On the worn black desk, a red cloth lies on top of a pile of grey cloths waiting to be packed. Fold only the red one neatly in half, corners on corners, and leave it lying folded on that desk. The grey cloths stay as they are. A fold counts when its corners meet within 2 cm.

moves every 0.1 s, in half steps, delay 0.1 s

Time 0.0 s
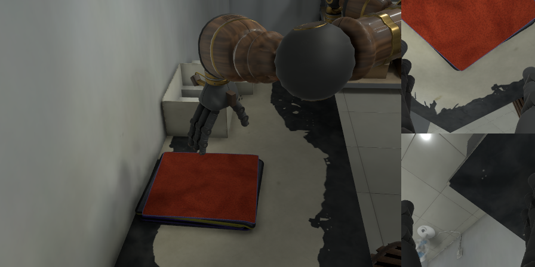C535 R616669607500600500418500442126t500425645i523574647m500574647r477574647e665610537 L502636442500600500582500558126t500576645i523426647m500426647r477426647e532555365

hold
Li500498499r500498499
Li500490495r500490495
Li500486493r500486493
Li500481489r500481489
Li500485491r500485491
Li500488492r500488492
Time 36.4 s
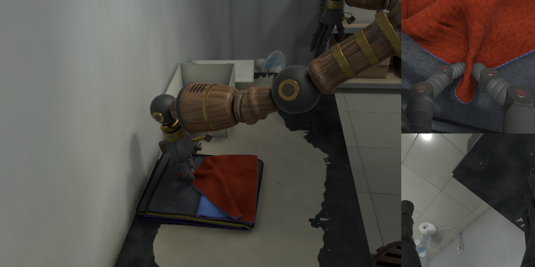C535 R616656607500600500418500442126t500425645i523574647m500574647r477574647e665596537 L479683458520598502496502400001t500511646i523400631m500492648r477401632e541599423

Lt500473485i500505504m500539473r500504503
Lt500473485i500507506m500539473r500506505
Li500507505r500507505
Li500507505r500507505
Li500506504
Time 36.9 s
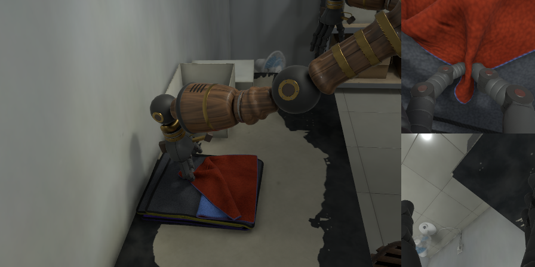C535 R616656607500600500418500442126t500425645i523574647m500574647r477574647e665596537 L479683458520598502496502400001t500510646i523408638m500492648r477408638e541599423

Li500507504r500506503
L502496500
L502484502i500505503r500505503
L504472502i500505503r500506503
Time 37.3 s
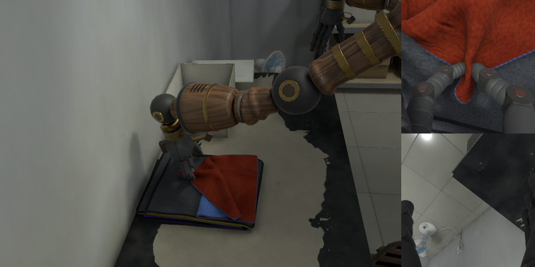C535 R616656607500600500418500442126t500425645i523574647m500574647r477574647e665596537 L479682459520598502496503400001t500510646i523415642m500492648r477415641e542599422

L512464505r500506503
L514466505i500502501r500504502
L508482503r500504501
Li500501500r500503501
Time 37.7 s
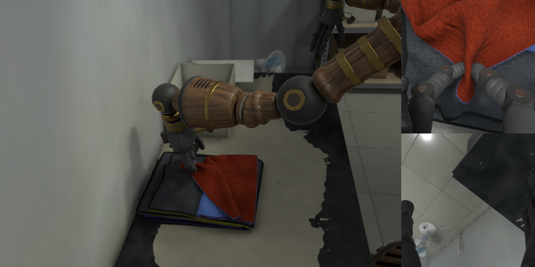C535 R616656607500600500418500442126t500425645i523574647m500574647r477574647e665596537 L481676459520598502496502400001t500510646i523419644m500492648r477421645e543602417

hold
Li500502500
Li500502501
Li500502501
L498502498
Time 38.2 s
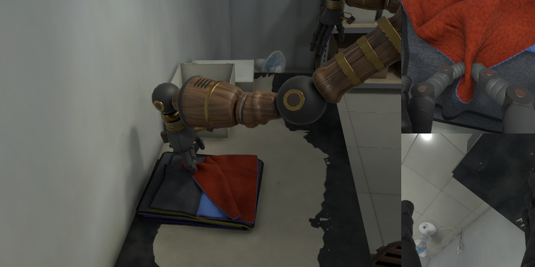C535 R616656607500600500418500442126t500425645i523574647m500574647r477574647e665596537 L481676460520598502496502400001t500510646i523421644m500492648r477423645e543602417

L492514497
L488524495
L490526495
L492524495
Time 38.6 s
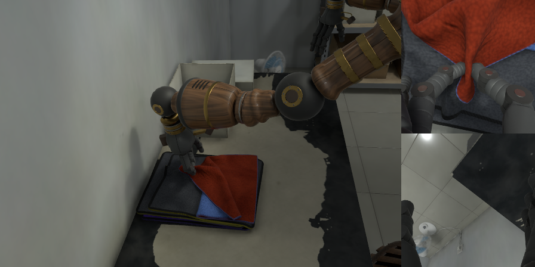C535 R616656607500600500418500442126t500425645i523574647m500574647r477574647e665596537 L480679459520598502496503400001t500510646i523422645m500492648r477423645e542600420

L496520498
L500512498t500476486i500499499m500536475r500498500
L500506500t500490493i500491495m500519488r500490495
Lt500511498i500483491m500492497r500483490
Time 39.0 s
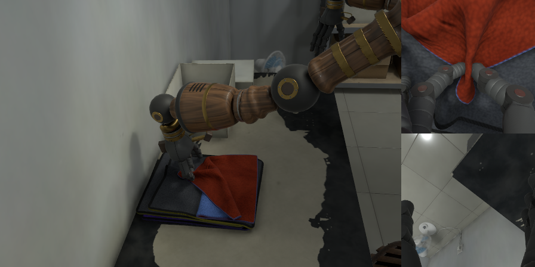C535 R616656607500600500418500442126t500425645i523574647m500574647r477574647e665596537 L479683458520598502496503400001t500510646i523421645m500492648r477421645e541598424

Lt500521500i500484490m500479499r500482488
Lt500523501i500487491m500476500r500487491
Lt500521500i500491493m500477500r500491493
Lt500515499i500491492m500484499r500494495
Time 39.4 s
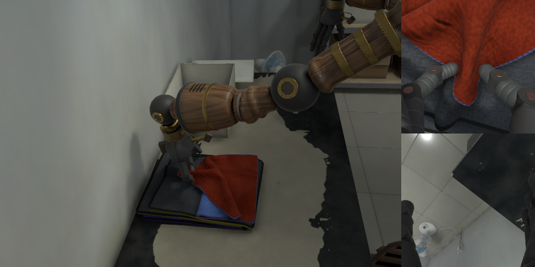C535 R616656607500600500418500442126t500425645i523574647m500574647r477574647e665596537 L479683458520598502496502400030t500525645i523405636m500477646r477403634e541598424

Lt500511499i500496496m500490499
Lt500515499i500496497m500486499
Lt500522498m500488501
Lt500527497m500488501
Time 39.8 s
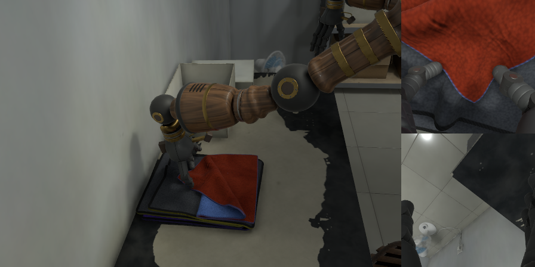C535 R616656607500600500418500442126t500425645i523574647m500574647r477574647e665596537 L479683458520598502496502400067t500543644i523399631m500458645r477398629e541598424

Lt500523497i500499499
hold
Lt500507499m500499500
L500492500t500504500m500497500
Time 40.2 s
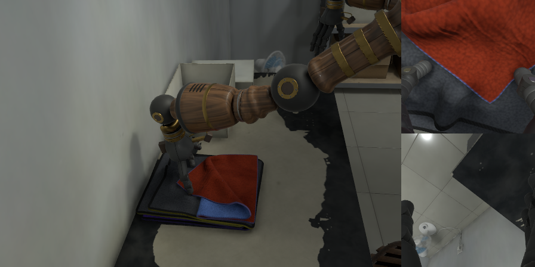C535 R616656607500600500418500442126t500425645i523574647m500574647r477574647e665596537 L479684458520598502496502400099t500566641i523397629m500449646r477398629e541598424

L500474500t500495502
L502460498t500482503m500508500
L508452497t500480503m500513500
L510458497m500513500
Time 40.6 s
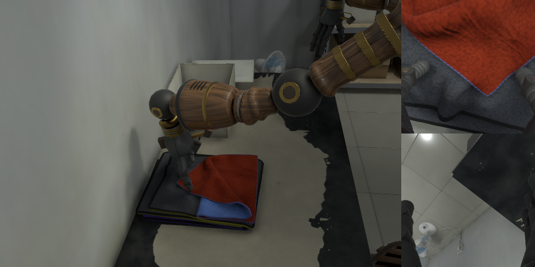C535 R616656607500600500418500442126t500425645i523574647m500574647r477574647e665596537 L479677458520598502496502400088t500558644i523397629m500452646r477398629e542601418

L506478499m500512500
Lt500495500m500512500
Lt500494500m500512500
Lt500492500m500505500
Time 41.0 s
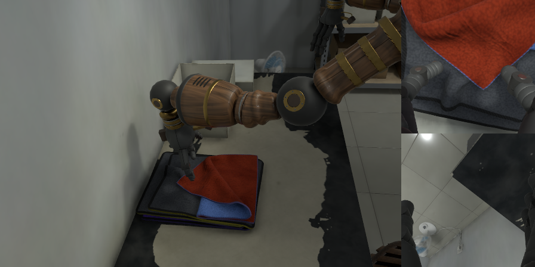C535 R616656607500600500418500442126t500425645i523574647m500574647r477574647e665596537 L480673458520598502496502400063t500547645i523397629m500467646r477398629e543601416

Lt500490500m500504500
Lt500488500
Lt500488500
Lt500498500m500505499
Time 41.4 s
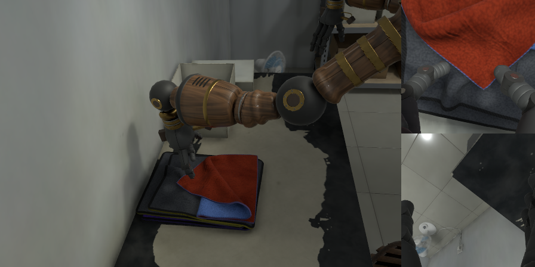C535 R616656607500600500418500442126t500425645i523574647m500574647r477574647e665596537 L480673458520598502496502400049t500538645i523397629m500472647r477398629e543601416

Lt500491498i500504503m500517495r500503503
Lt500498500i500500499m500502500r500499500
L492498503501502506500t500490498i500502502m500508498r500503503
L475498510502506518500t500498501i500497498m500491503r500499499
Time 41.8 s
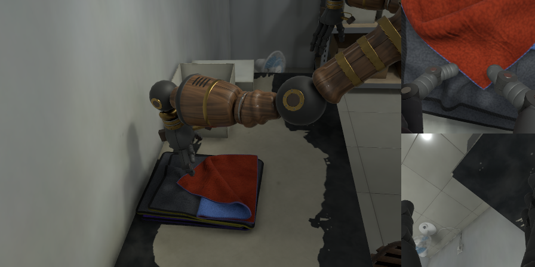C535 R616656607500600500418500442126t500425645i523574647m500574647r477574647e665596537 L480673458519598502496503400032t500530644i523399630m500481645r477398629e543601416

L465500513502508526500
L463502515503508530500i500499499m500492502
L465504515503508530500
L469506513503508530500
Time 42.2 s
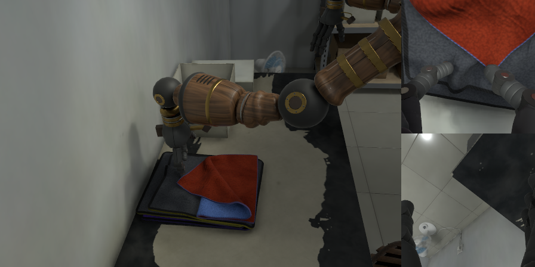C535 R616656607500600500418500442126t500425645i523574647m500574647r477574647e665596537 L472674461500600503490503401037t500528645i523397629m500474647r477399631e545603415

L471512514504510528500
L473524514504512526500
L479530510502510520500
L490534503503506512500
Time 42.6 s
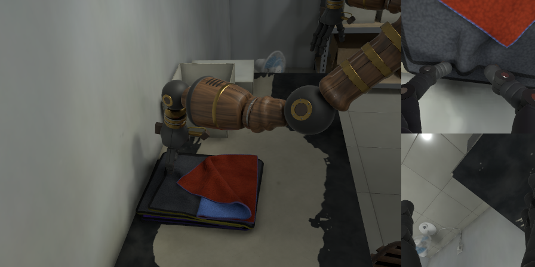C535 R616656607500600500418500442126t500425645i523574647m500574647r477574647e665596537 L465678464480598506481502402037t500528645i523397629m500473647r477399631e548606414

L496530502501502506500
L500524500
L500514500t500508500m500492500
Lt500516500m500484500
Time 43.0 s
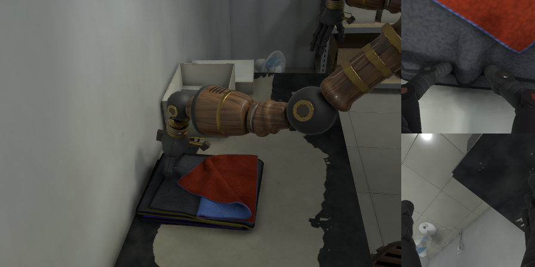C535 R616656607500600500418500442126t500425645i523574647m500574647r477574647e665596537 L464684465476597507480502402038t500529645i523397629m500473647r477399631e548607416

Lt500522499m500480499
Lt500521499m500482499
Lt500517498m500486499
Lt500511498m500491499
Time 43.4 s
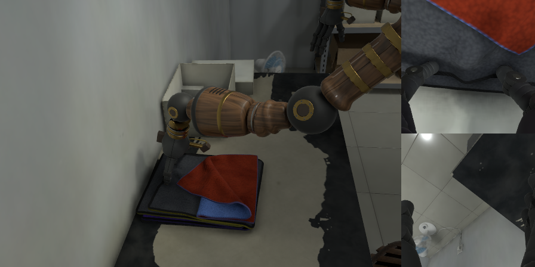C535 R616656607500600500418500442126t500425645i523574647m500574647r477574647e665596537 L464684465476597507480502402077t500548645i523397629m500453646r477399631e548607416

L502488498t500510499m500492499
L502466500t500506500m500495500
L506452495500496494500t500488501m500510501
L517454485497488484500t500483501m500514501
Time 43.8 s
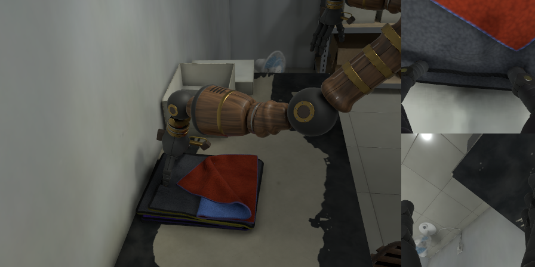C535 R616656607500600500418500442126t500425645i523574647m500574647r477574647e665596537 L464679465477597507480502402095t500557644i523397629m500445646r477399631e548607413

L526466478496482474500t500486501m500513501
L528480476497482470500m500512500
L528492472499484470500t500498500m500512500
L531496468499486470500t500497500m500512500
